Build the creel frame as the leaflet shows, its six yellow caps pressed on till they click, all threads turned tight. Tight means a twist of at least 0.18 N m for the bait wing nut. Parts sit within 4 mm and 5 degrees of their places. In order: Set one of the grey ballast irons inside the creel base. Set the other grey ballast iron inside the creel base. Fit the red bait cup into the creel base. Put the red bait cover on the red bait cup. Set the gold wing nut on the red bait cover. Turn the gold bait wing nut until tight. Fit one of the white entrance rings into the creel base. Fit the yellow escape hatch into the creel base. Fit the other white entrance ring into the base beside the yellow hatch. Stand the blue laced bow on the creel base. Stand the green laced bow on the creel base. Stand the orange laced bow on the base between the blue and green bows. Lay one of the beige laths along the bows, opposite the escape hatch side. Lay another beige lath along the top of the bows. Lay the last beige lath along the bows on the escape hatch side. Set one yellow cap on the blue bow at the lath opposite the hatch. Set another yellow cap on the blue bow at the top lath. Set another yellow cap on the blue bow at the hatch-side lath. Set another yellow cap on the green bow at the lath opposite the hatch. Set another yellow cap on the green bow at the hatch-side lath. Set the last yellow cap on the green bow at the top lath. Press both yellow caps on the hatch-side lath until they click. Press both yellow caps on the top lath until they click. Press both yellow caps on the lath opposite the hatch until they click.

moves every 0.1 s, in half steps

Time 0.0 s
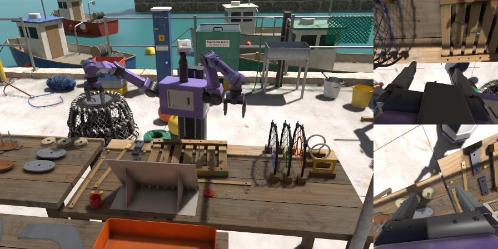C528 R356683682500600500594500466094e377655759 L567692638500600500406500535094e534629715

hold
R500496500 L500496500
R500488500e500488500 L500488500e500488500
R500476500e500476500 L500476500e500476500
R500462500e498462502 L500464500e500460500
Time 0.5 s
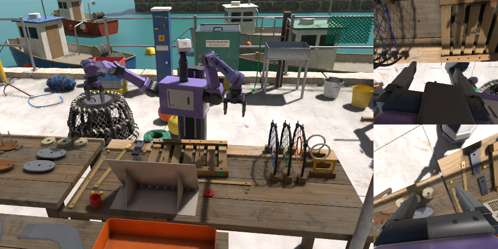C528 R356682682500600500594500466094e377654759 L567690638500600500406500535094e534627715

R500450500e500450500 L500452500e500450500
R500438500e502442498 L500438500e502444500
R500430500e506436497 L500430500e502442502
R502434500e504438499 L500434500e502444502
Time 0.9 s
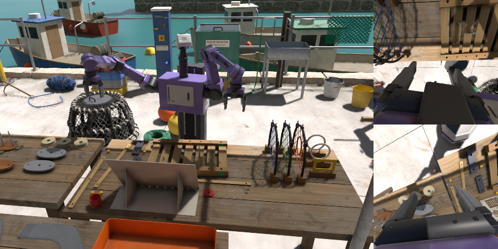C528 R356672682500600500594500466094e378645758 L567681638500600500406500535094e534619715

R502438500e502442498 L502440500e500444500
R500444500e500444500 L502444500e500444500
R500444500e500444500 L500444500e500444500
R500446500e500446502 L500446500e500444500
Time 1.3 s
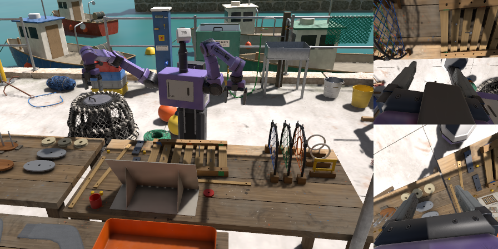C528 R356662682500600500594500466094e378635758 L567671638500600500406500535094e534610715

R500446500e500446502 L500444500e500446500
R500448502e498448502 L500448500e500446500
R500446502e500446500 L500446500e500446500
R500446500e500446500 L500446500e500446500
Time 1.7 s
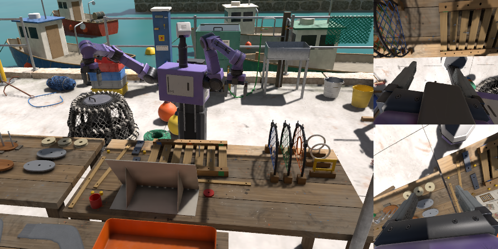C528 R356654682500600500594500466094e378627758 L567662638500600500406500535094e534601715

R500444500e500446500 L500446500e500446500
R500446500e500446500 L500446500e500446500
R500446500e500446500 L500448500e500446500
R500448500e500446500 L500448502e500446500
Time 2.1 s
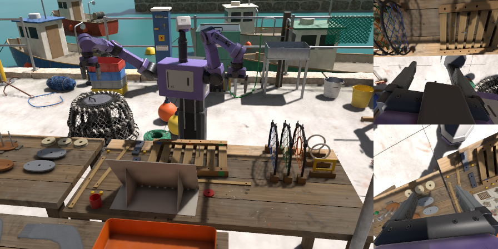C528 R356645682500600500594500466094e378618758 L567653638500600500406500535094e534592715

R500446500e500446500 L500446502e500446500
R500446500e500446500 L500446500e500446500
R500450500e498448502 L500450500e498446500
R500460500e493454505 L500460500e496448498
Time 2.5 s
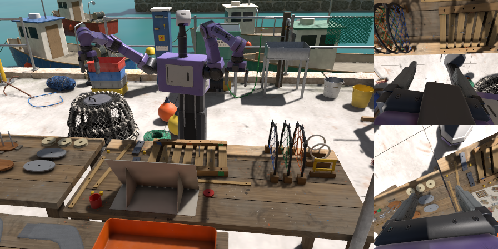C528 R356636682500600500594500466094e378609758 L567645638500600500406500535094e534583715

R500476500e493470505 L500474500e498462498
R500488500 L500488500e498480498
hold
hold
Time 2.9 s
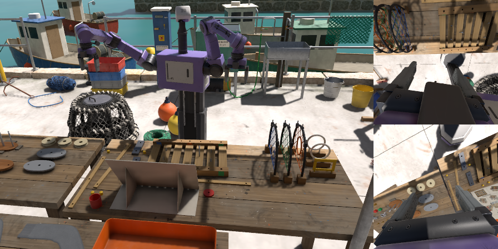C528 R356633682500600500594500466094e377605759 L567642638500600500406500535094e534578715

hold
E493501
E471503
E439506
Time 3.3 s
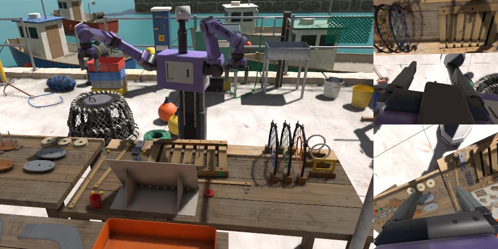C528 R356633682500600500594500466094e377605759 L567642638500600500406500535094e534578715

E412509
E402510
E416508
E446505
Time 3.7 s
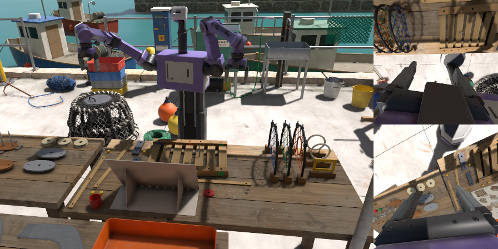C528 R356633682500600500594500466094e377605759 L567642638500600500406500535094e534578715

hold
hold
hold
hold
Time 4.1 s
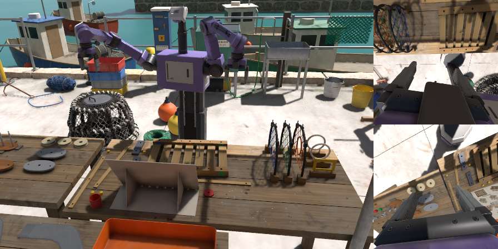C528 R356633682500600500594500466094e377605759 L567642638500600500406500535094e534578715

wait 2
R512518498500484500472 L479524489
R521536494500468500500 L457552475
R529552491500454500500 L435578462
R529556487500450500500 L425588453
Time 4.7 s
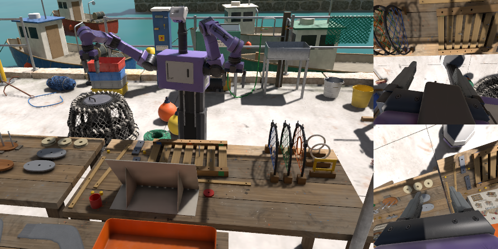C528 R359637681500600500598500478066e375607760 L562648635500600500406500535094e532579712

R531558486500450500500 L421592453
R532556488500450500500 L421592453e462528450
R535554491500450500500 L424592456e462532450
R535554491500450500500 L426588457e467534450
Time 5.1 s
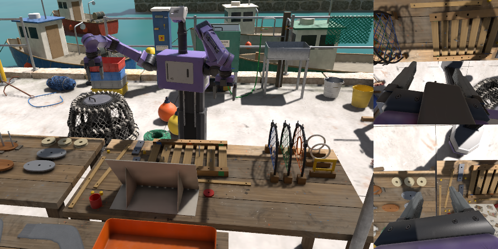C528 R364647679500600500600500507066e373610761 L548663627500600500406500535094e526584704

R533556490499450498500 L435578462e488526455
R531556491499450498500 L445564467e499518462
R533556490500450500500 L465542479e504510475
R534554489500450500500 L481520490e502504489
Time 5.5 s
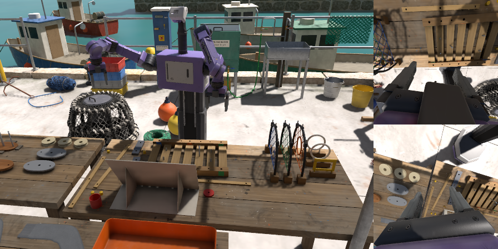C528 R369656678500600500594500535066e371614761 L539675621500600500406500535094e524588697

R533556492500450500500
R533554490500450500500
R531556491500450500500
R533556490500450500500
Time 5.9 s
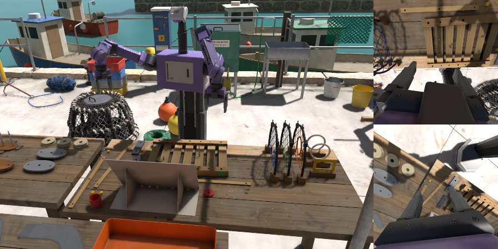C528 R374664676500600500582500557066e370616759 L538675621500600500406500535094e524588697

R533556490499450498500
R533556490499450498500 L502500499
R533556490500450500500
R533556490500450500500
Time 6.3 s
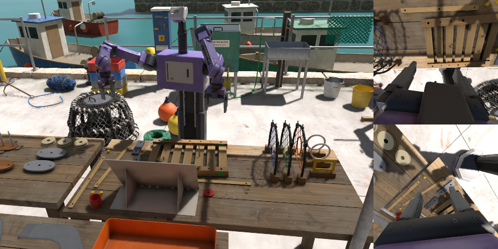C528 R380674674500600500559500580066e369619757 L538675621500600500406500535094e524588697

R533556490500450500500
R533556490500450500500
R533554490500450500500
R533556490500450500500
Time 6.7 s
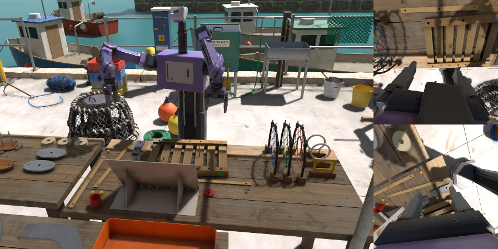C528 R385684673500600501534500594066e369621754 L538675621500600500406500535094e524588697

R533556490499450498500
R533556490499450498500
R533556490500450500500
R532554488498450501500
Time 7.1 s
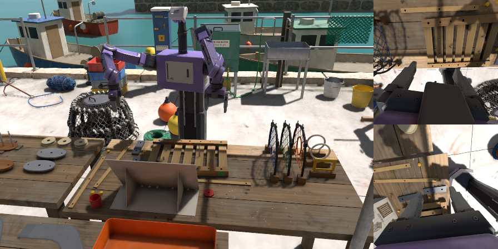C528 R391693671500600501506499600066e369623750 L538675621500600500406500535094e524588697

R532554488498450501500
R533556490500450500500
R533556490500450500500
R533556490500450500500
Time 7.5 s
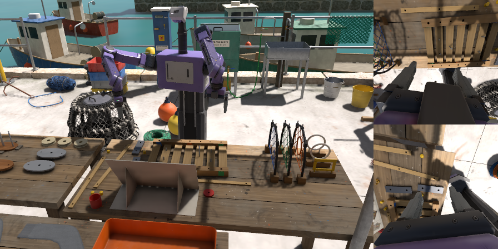C528 R396702669500600501477499597066e370625745 L538675621500600500406500535094e524588697

R533556490499450498500
R533556490499450498500
R533556490499450498500
R533556490498450501500
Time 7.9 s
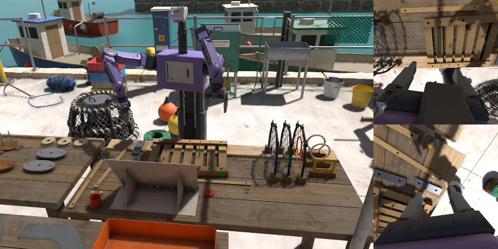C528 R401712667500600501451500587066e371628740 L538675621500600500406500535094e524588697

R533556490498450501500
R533556490500450500500
R533554490500450500500
R531556491500450500500
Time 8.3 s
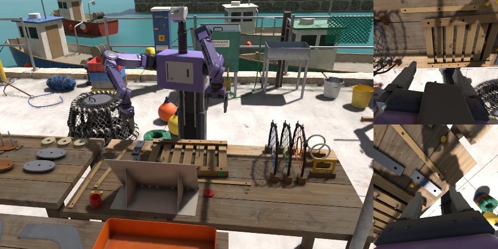C528 R407721666500600501428499569066e374631734 L538675621500600500406500535094e524588697

R530556489500450500500
R533556490500450500500
R533556490499450498500
R533556490497450499500
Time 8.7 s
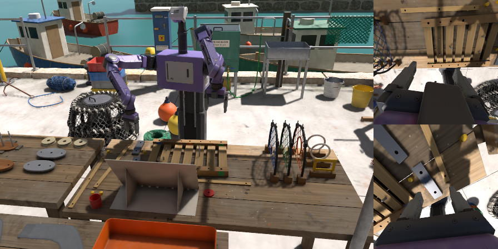C528 R412730664500600501411499546066e377635728 L538675621500600500406500535094e524588697

R533556490497450499500
R530560489498452501500
R525564493500460500500
R518564496500472500500
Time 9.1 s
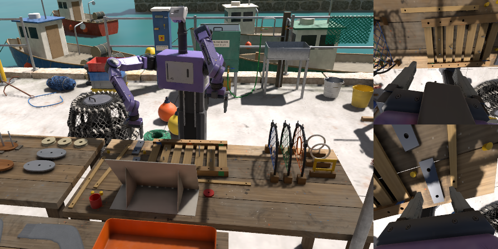C528 R417740662500600500402500520066e380640723 L538675621500600500406500535094e524588697

R509546497
R504526499
hold
hold
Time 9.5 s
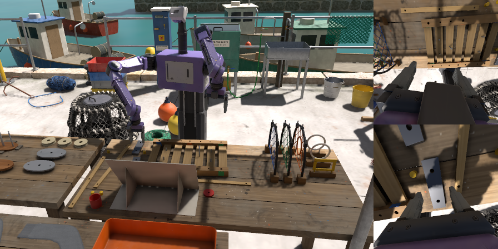C528 R418746662500600500401500514066e382644721 L538675621500600500406500535094e524588697

hold
hold
R502526499
R502552499
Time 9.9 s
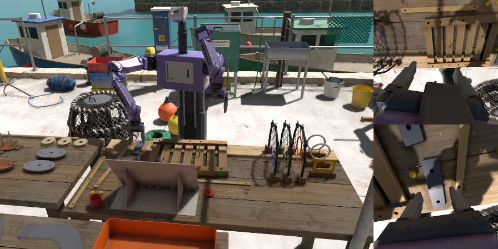C528 R418748662500600500401500514066e382644721 L538675621500600500406500535094e524588697

R502570499
R500568500
R500548500
hold
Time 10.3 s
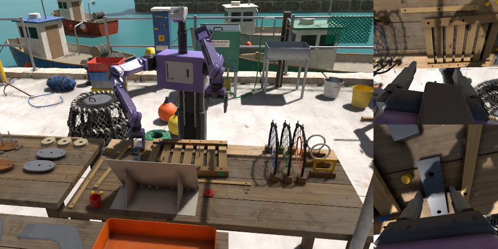C528 R418758662500600500401500514066e384651718 L538675621500600500406500535094e524588697

hold
hold
hold
hold
R499500498500500500460
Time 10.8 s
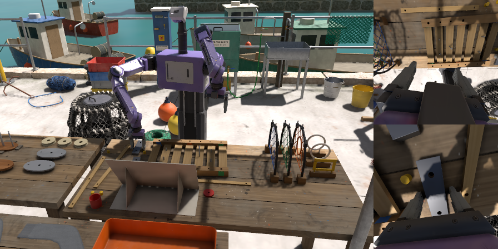C528 R418759662500600500401500514066e384651718 L538675621500600500406500535094e524588697

R500500500500500500460
R500500500500500500460
R500500500500500500490
R500482500500500500490
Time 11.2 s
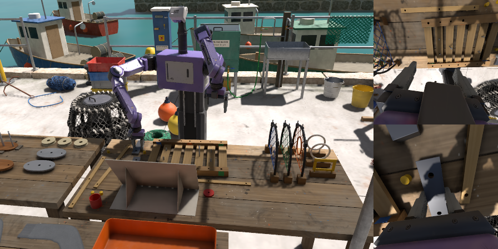C528 R418759662500600500401500514044e384651718 L538675621500600500406500535094e524588697

R499452503500500500490
R486424509500508500500
R465410526500522500500
R445408542500534500500
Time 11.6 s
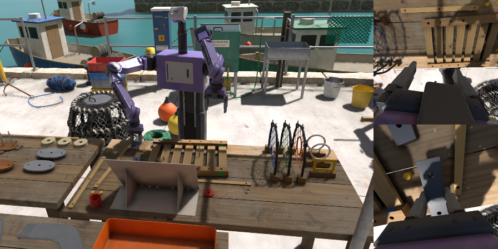C528 R415748664500600500402500520044e381646721 L538676620500600500406500535094e524588697

R433414550500540500500
R434424548500540500500
R441436541500536500500
R458454530500526500500
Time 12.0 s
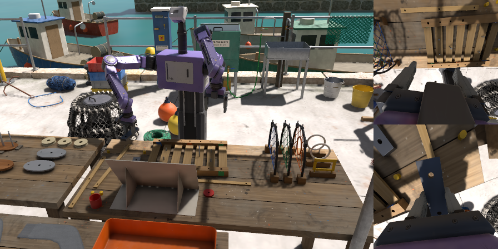C528 R404737671500600500409500541044e372638734 L538675621500600500406500535094e524588697

R477470517
hold
hold
hold
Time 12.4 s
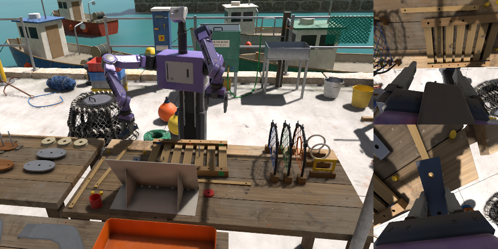C528 R402735673500600500410500544044e371636738 L538675621500600500406500535094e524588697

hold
hold
B500500506
B500500518
B500500533
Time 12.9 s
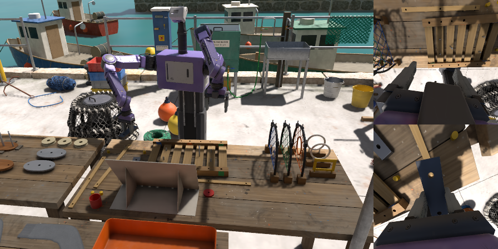C528 R404735671500600500410500543044e371636735 L540675621500600500406500533094e526588697

L506500500 B500500545
R506494498 B500500556
L507500502 B500500565
B500500573
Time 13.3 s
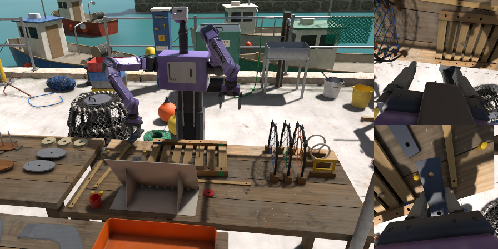C528 R419735658500600500404500529044e377637717 L562675629500600500402500519094e536588702

R502494502 L503500504500498500500 B500500578
R502494502 L503500504 B500500582
B500500582
B500500581
